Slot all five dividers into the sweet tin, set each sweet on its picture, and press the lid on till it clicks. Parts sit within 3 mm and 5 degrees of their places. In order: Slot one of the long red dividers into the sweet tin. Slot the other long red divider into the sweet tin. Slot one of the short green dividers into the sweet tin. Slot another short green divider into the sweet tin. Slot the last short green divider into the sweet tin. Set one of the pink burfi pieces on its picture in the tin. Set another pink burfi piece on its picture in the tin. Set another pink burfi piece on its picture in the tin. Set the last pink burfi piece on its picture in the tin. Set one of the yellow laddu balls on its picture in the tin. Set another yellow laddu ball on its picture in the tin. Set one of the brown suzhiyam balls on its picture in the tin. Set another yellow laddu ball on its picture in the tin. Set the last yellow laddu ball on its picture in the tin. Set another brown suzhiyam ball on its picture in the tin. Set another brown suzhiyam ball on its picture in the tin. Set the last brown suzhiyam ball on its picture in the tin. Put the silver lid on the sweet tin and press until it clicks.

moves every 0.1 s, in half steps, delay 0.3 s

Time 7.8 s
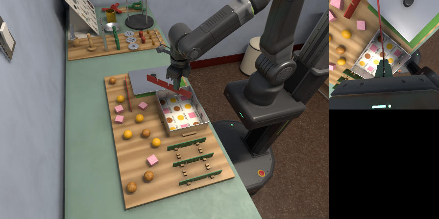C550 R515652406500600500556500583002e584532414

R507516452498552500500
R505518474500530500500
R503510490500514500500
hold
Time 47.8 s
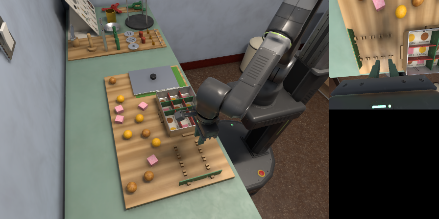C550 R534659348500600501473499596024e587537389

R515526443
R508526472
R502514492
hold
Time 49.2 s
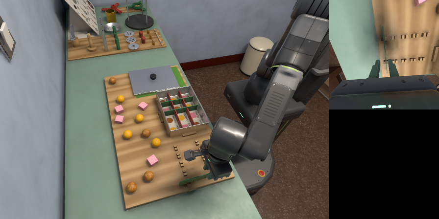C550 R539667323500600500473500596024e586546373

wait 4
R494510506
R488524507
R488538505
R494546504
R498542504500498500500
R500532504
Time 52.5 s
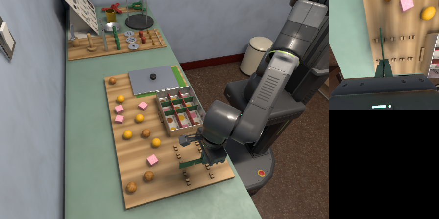C550 R535659333500600499472501596002e587541382

R484500613
R482502613
R484508609
R485512599
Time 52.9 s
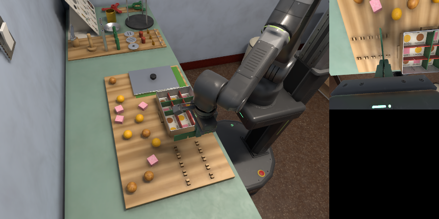C550 R531656357500600499472501596002e588535395

R490518570
R494518540
R497512516
R500504504
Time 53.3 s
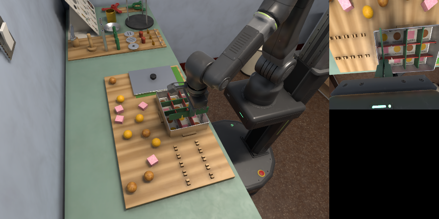C550 R527658380501600499473501596002e587533405

hold
hold
hold
hold
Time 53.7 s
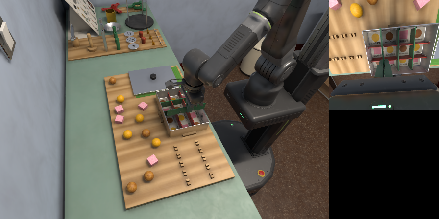C550 R526661386500600500472500596002e585533405

hold
R502500498
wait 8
R498510502498500506505
R496522502497498512500
R500524502497498510500
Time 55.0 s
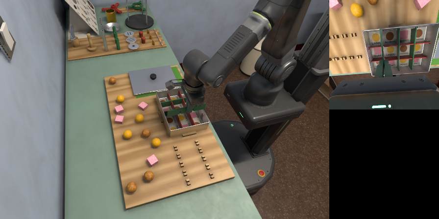C550 R527661385500600500473500596002e585533405

R502518502498500506500
R506512502
R508510502
R506510502502500498500
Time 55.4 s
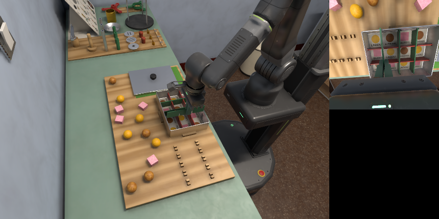C550 R526665385495600498472500596002e584534404

R502512502502500494500
R502520502503500490500
R500528500503500490500
R500534500
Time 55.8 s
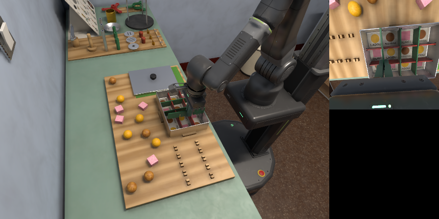C550 R527667386494600498472500596003e583534403

R500534500
R500530502
R500522502
R502512500
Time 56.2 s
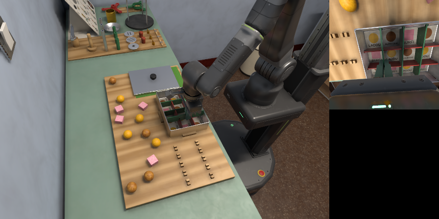C550 R527673385500600500472500596003e577538400

hold
hold
hold
R502500502500500500513
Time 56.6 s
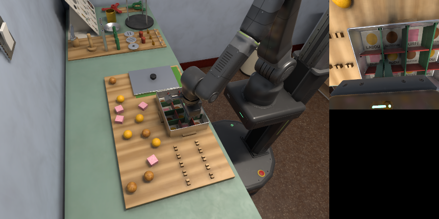C550 R526678385500600500472500596003e573540397

hold
hold
hold
hold
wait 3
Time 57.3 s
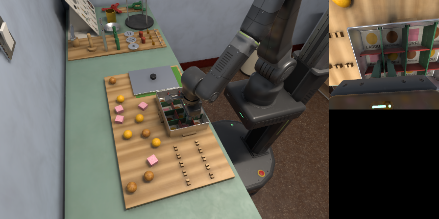C550 R527678386500600500472500596016e573540397

R500484500
R500464500
R502442502
R498430504
R479436509500492500500
R457454520500482500525
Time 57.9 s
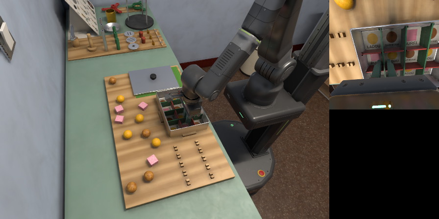C550 R526675385500600500472500596016e575539399

R430472530500474500500
R414482537500468500500
R406492539500464500500
R406498541500464500500
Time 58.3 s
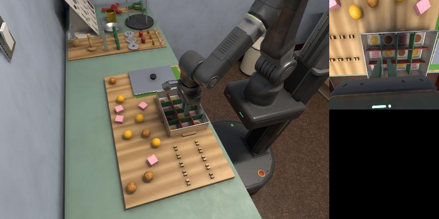C550 R522662388500600500466500594016e581534405

R406502541502464500500
R408504541502464502500
R412514537500466502500
R422522534500470502500
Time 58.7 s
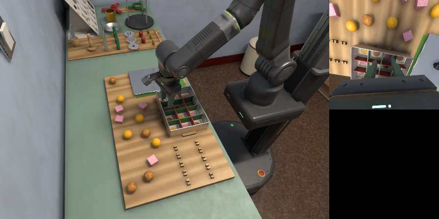C550 R502660396501600499443501582041e570539407

R449528523500478500500
R475526511500488500500
R492514504
hold
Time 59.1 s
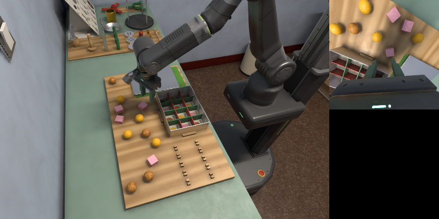C550 R482663404500600500424500565041e556547409

R502500500
hold
hold
hold
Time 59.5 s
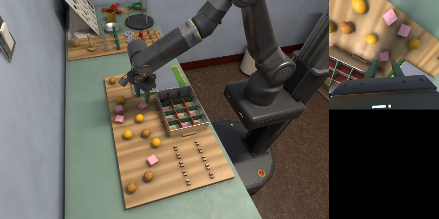C550 R479666406501600500421501561041e551550409

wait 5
R502508500500500502500
R502520500
R500532500
R500540500
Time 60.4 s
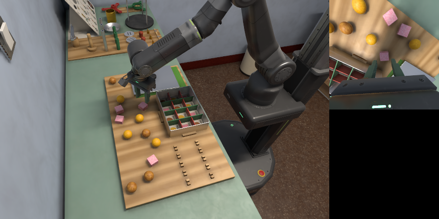C550 R479667405500600500421500561041e551550409

R502536500
R502526500
hold
R502502500
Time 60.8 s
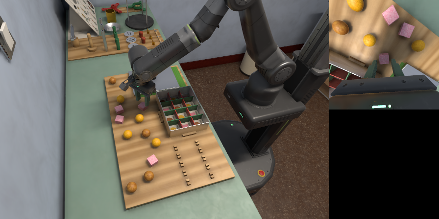C550 R478673405500600500421500561041e548553408

R502498500500500500497
R502500500500500500496
hold
hold
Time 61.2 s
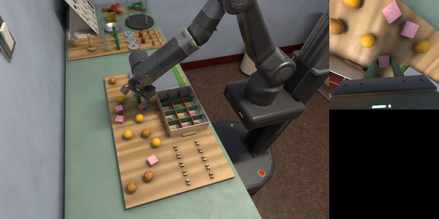C550 R479677405500600500421500561041e547555407

hold
R502498500500500500497
hold
R502498500500500500497
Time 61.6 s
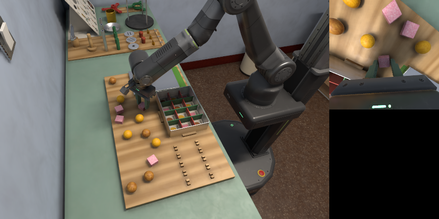C550 R479677405500600500421500561037e546555407

hold
hold
hold
hold
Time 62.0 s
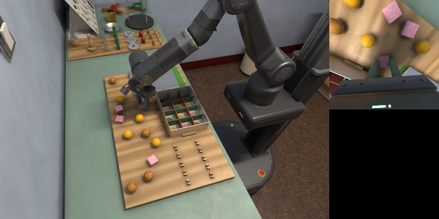C550 R479677405500600500421500561032e546555407

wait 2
R502484500
R504464500
R514436499500496502500
R530420494500494500500
R559430489500488500500
R583454484500482500500
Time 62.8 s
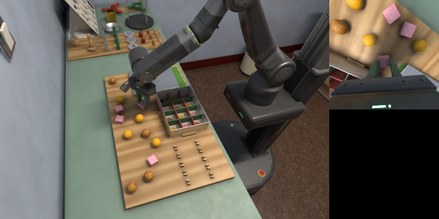C550 R479672405500600500421500561032e548553408

R595480483500480500500
R593500483500482500500
R569514488500488500500
R538518494500492498500
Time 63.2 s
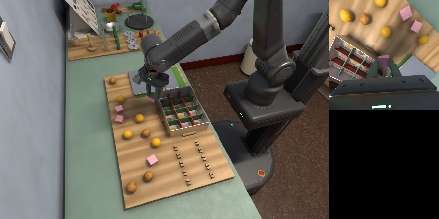C550 R493659403499600500415499552032e563543409

R516512499500496498500
hold
hold
hold
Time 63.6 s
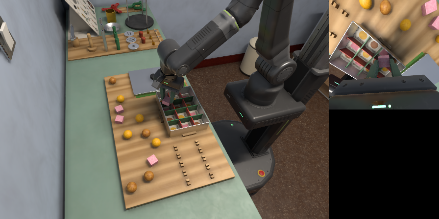C550 R505662400500600500410500545032e571538409

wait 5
R502508500
R502520502
R502528502
R500532500
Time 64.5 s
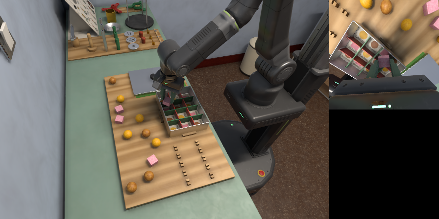C550 R506662400500600500410500545032e571538409

R502534500
R502532500
R502528500
R502522500
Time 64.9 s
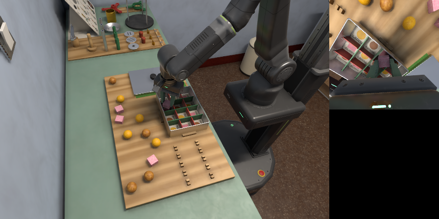C550 R505668400500600500410500545032e567540407

R502512500
hold
hold
R502498502500500500503
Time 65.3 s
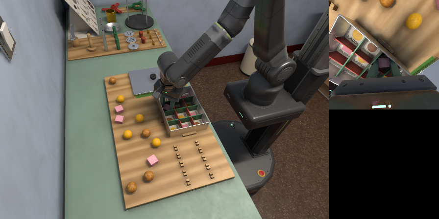C550 R505675400500600500410500545032e563543405

hold
hold
hold
hold
hold
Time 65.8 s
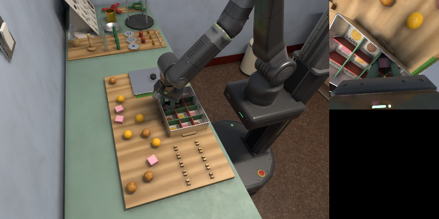C550 R506675400500600500410500545034e562543405

R502494500
R502492500500500500485
hold
hold
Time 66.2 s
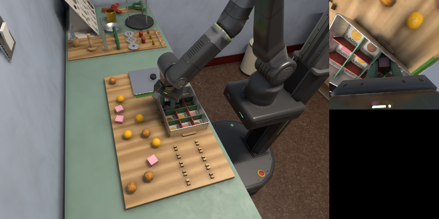C550 R506675400500600500410500545035e562543405

R500498500
hold
R502504500
R502510500500502500500
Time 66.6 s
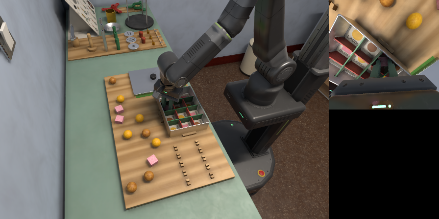C550 R506674400500600500410500545020e563543406

R502506500500516500500
R502504502500534500500
R502504502500554500500
R504504502500568500500
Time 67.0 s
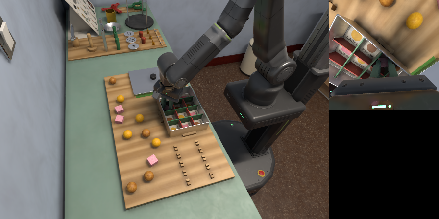C550 R505675400500600500411500546020e562544405

R504504500500574500500
R504504500500572500500
R502504500500560500500
R502504502500544500500
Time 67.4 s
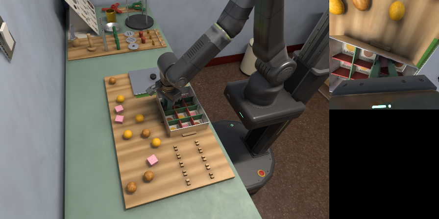C550 R506675400500600500438500578020e562543405

R502504502500526500500
hold
hold
hold
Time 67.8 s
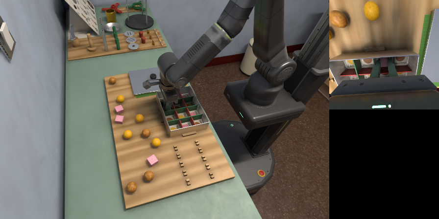C550 R505675400500600500473500596020e562543405

R504490500
R504472500
R502450500
R498440500
R478446495500504500500
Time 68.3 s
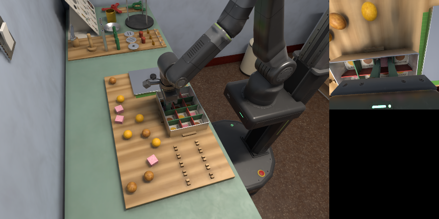C550 R506674400500600500475500597020e563543406

R453460487500510500521
R427476478500516500500
R409486473500520500500
R399492471500522500500
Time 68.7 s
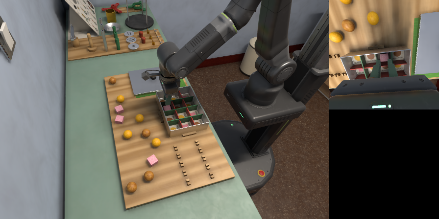C550 R504663400500600500476500597020e569539408

R397496470500524500500
R399502473500524502500
R401506473500522502500
R405514473500520502500
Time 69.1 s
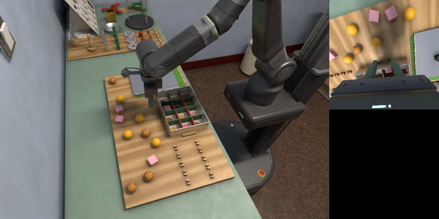C550 R485659394500600500490500599041e559546405

R417522475498518502500
R447526485498512500500
R476524493500506500500
R494514498500502502500
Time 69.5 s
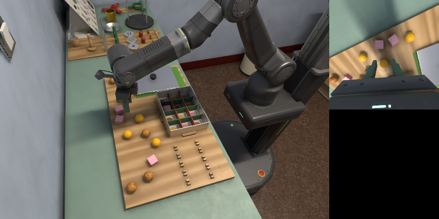C550 R463661388500600500507500600041e544559400

R500504500
hold
hold
hold
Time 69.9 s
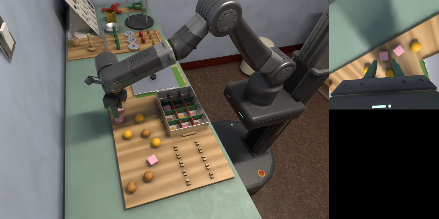C550 R455666386500600500513500599041e538567398

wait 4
R500508500
R500520498
R500534498
R502540500
R502536500
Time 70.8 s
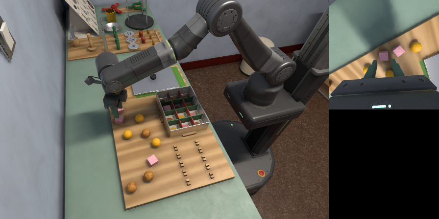C550 R455667386500600500513500599041e537567398

R502526500
R502512500
hold
hold
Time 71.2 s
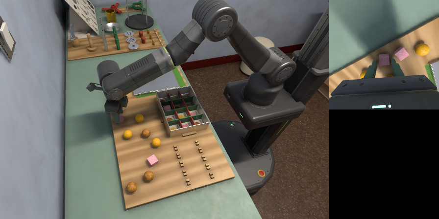C550 R455675386500600500513500599041e535571397

R500498502500500500497
R500500502500500500496
R502500500
hold
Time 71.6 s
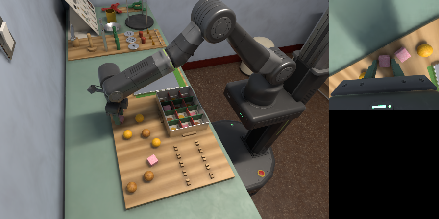C550 R455677386500600500513500599041e535571397

R502498500500500500497
hold
R502498500500500500497
hold
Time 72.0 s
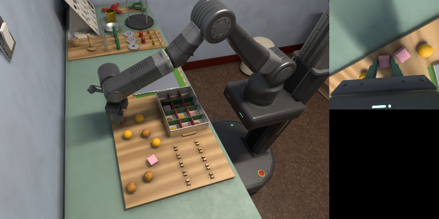C550 R455677386500600500513500599034e534572397

hold
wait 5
R502482502
R506462500
R526436497500504500500
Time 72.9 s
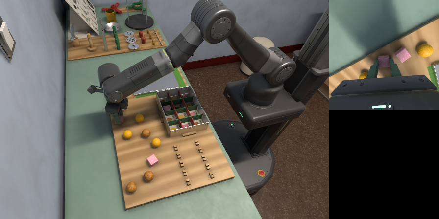C550 R455677386500600500513500599032e534572397

R554424495500506500500
R583432492500510500500
R601452491500514500500
R611472488500516500500
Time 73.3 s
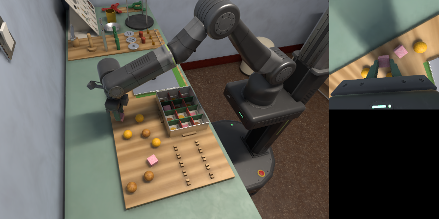C550 R457670385500600500514500599032e538567398

R617484488500516500500
R617492488500516498500
R617496488500516498500
R617500488500516500500
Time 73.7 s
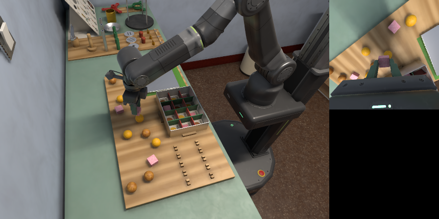C550 R477659383499600500523500597032e555550399

R617502488500514500500
R613508490500514498500
R603512492500514498500
R574516494500510498500
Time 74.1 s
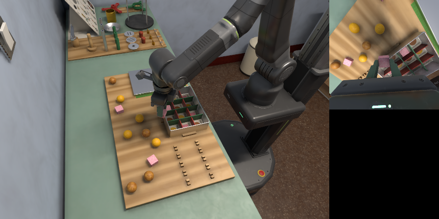C550 R503658380499600500535500594032e571540401

R544518496500506500500
R518512499
hold
hold
